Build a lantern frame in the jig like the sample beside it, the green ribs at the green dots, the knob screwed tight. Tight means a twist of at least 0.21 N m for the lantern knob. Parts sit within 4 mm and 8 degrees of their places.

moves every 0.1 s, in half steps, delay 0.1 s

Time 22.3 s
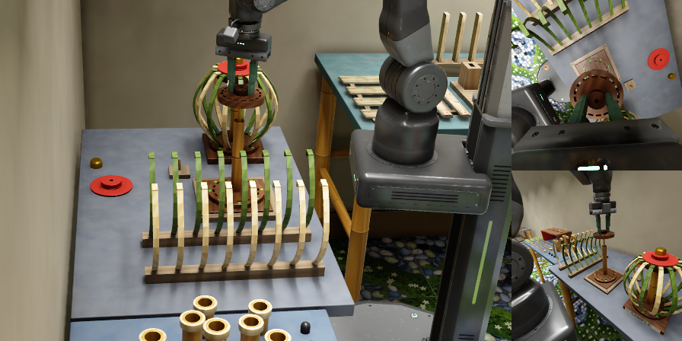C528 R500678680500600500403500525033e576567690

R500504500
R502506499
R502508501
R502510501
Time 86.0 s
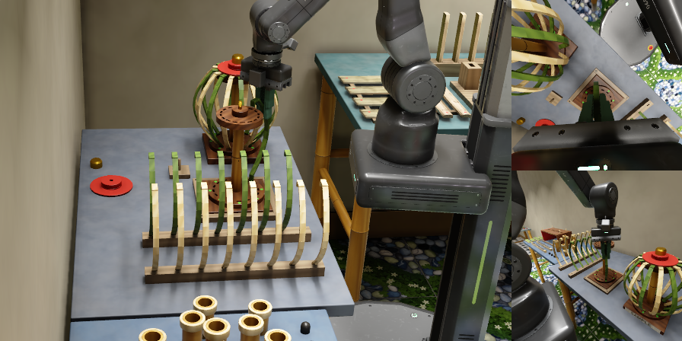C528 R514700699501600500581499442010e570569693

R497502497
R499502498
R500504500
R500506500
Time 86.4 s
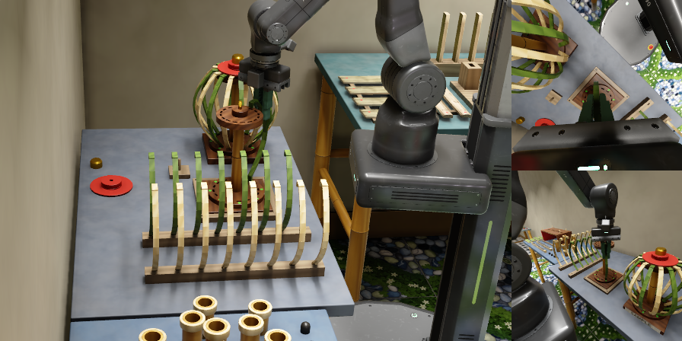C528 R513701698501600500581499442010e569569692

R500510500
R500500500
hold
hold
hold
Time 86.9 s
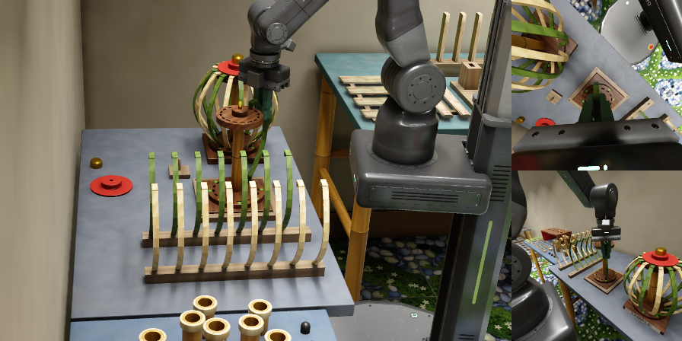C528 R513701698501600500581499442010e569569692

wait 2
R505494505
R511490511
R520492521
R524496527
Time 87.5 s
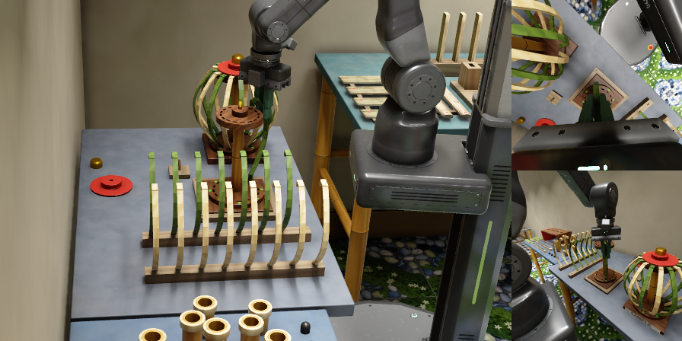C528 R514700699501600500581499442010e571569693

R521498525
R517498518
R511498509
hold
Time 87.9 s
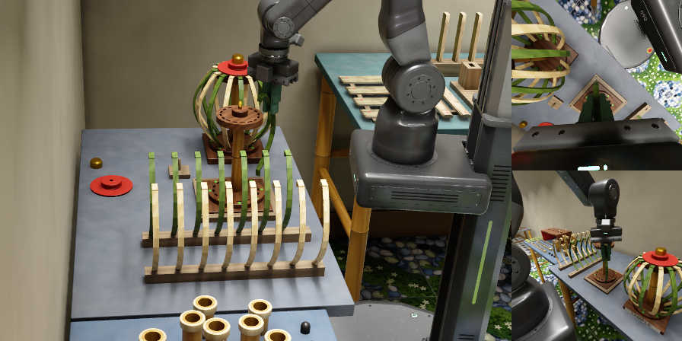C528 R519699704501600500581499442010e574568695

hold
hold
hold
R498500499
R495500495
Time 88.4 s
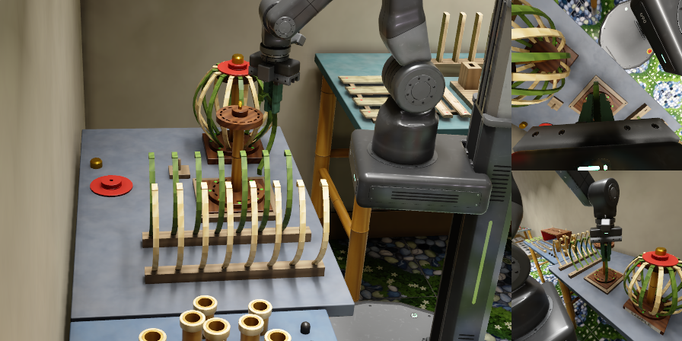C528 R519699704501600500581499442010e575568695

R493502491
R493502491
R493500491
R493500491
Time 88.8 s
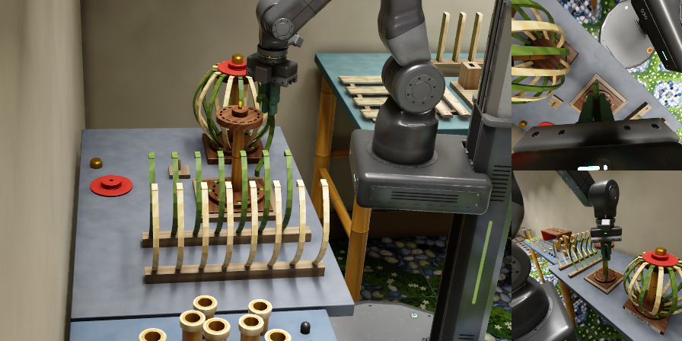C528 R517699703501600500581499442010e573568695

R493502491
R493502491
R493500491
R493500491
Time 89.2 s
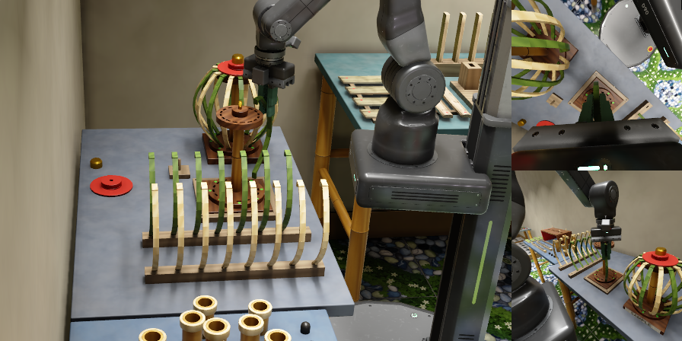C528 R516700701501600500581499442010e572568694

R493502491
R493502491
R493502491
R494502493
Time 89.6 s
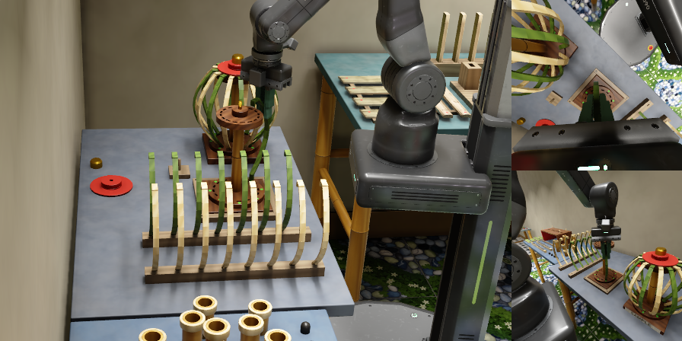C528 R514700699501600500581499442010e570569693

R495502495
hold
R499504498
hold
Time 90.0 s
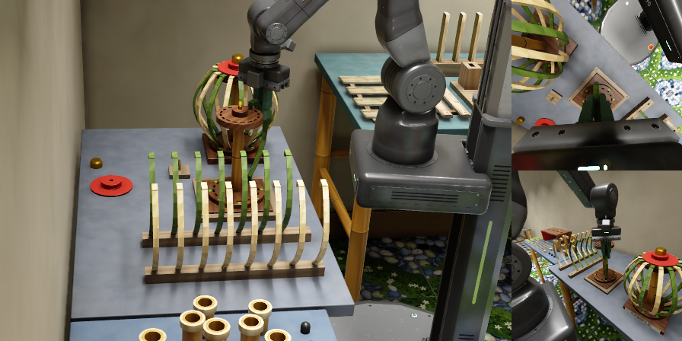C528 R513701698501600500581499442010e569569692

R502504501
R502504501
R504504501
R504504501
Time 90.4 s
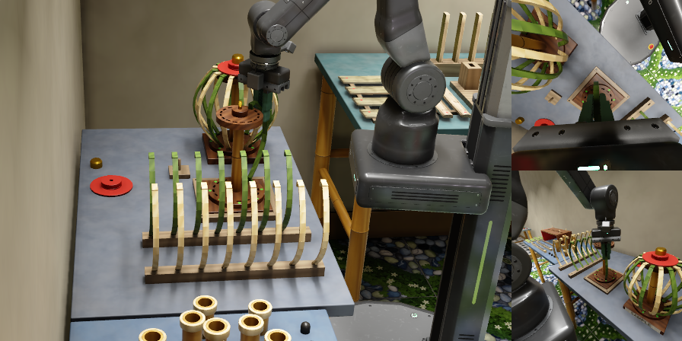C528 R513702698501600500581499442010e568569692

R502504501
R502506501
R502508499500500500500
R502508499
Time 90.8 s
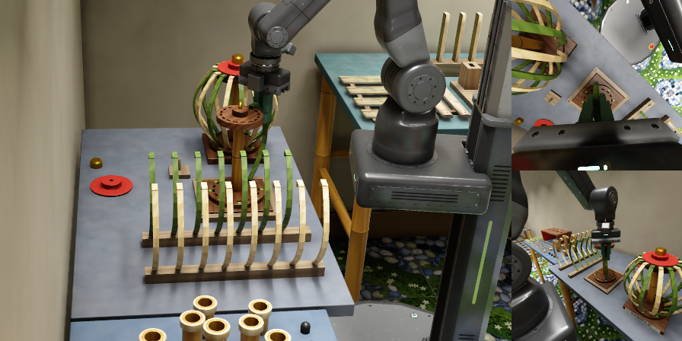C528 R513703698501600500581499442010e567569692

R502508499
R502508501
hold
R500500500
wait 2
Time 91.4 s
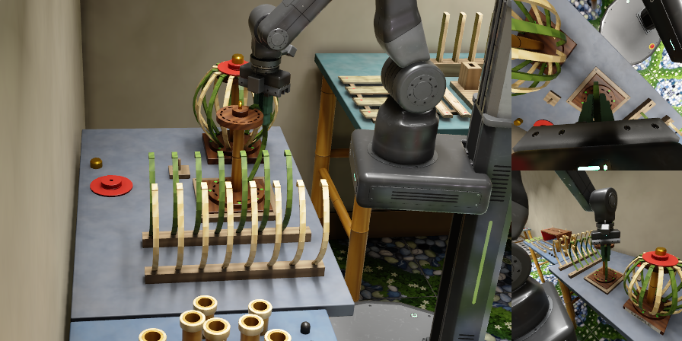C528 R513704698501600500581499442010e566570692

R502500501
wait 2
R502500501500500500510
R502500501500500500505
hold
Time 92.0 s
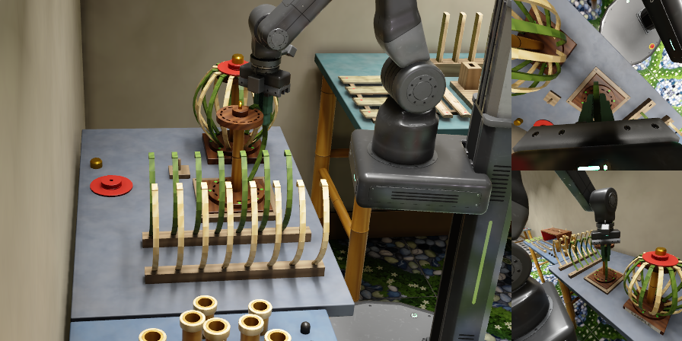C528 R513704698501600500581499442012e567570692

hold
hold
hold
R502494501
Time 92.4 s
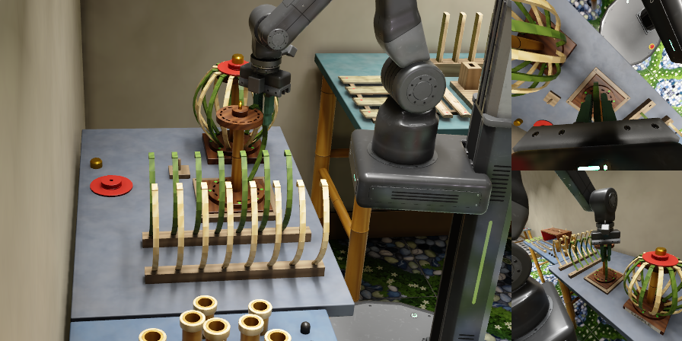C528 R514704698501600500581499442015e567570692

R506482507
R510468514500498500500
R514458519500496500500
R515454517500482500509
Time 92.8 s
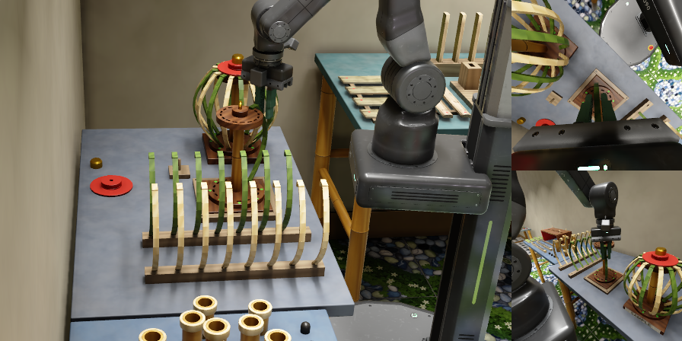C528 R515699700501600500582499443015e571569693

R515458508500456500500
R516462491500432500500
R519464470500414500500
R521466449500404500500
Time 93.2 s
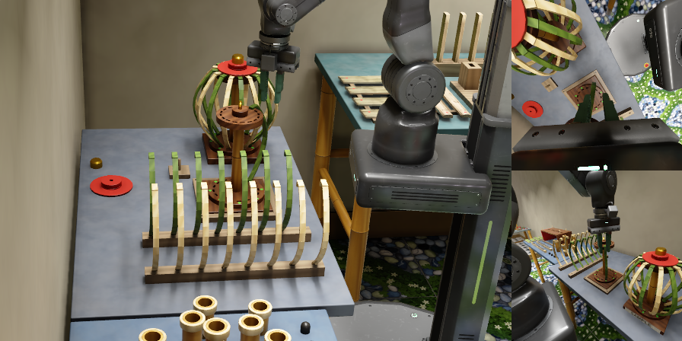C528 R518690700500600500597500477024e582566695

R520472430500400500500
R519480418501398498500
R518486408501398498500
R515490403499400498500
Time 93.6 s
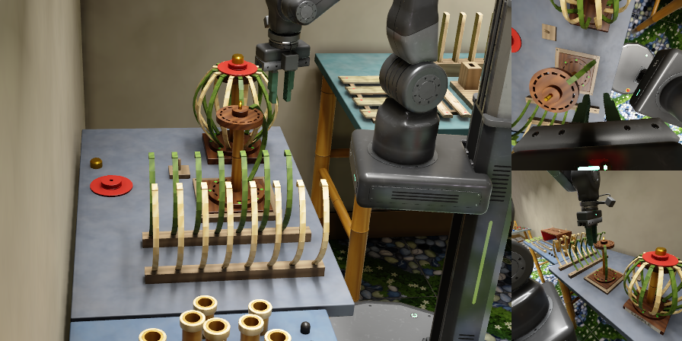C528 R522685684501600501587499549024e590565695

R512494401499400498500
R510498402499400498500
R508500400499400498500
R506502401501400498500
